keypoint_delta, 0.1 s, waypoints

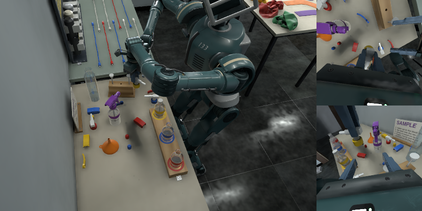R -81 904 954, -23 38 -89, -97 0 25, 76. L -79 854 863, -1 100 1, 56 0 83, 20. Base. Camera 1087, 3 78 63, 100 -4 0

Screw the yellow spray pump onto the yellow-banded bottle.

R501499500499501500499501500 L500500500489500484511500516 B491513499
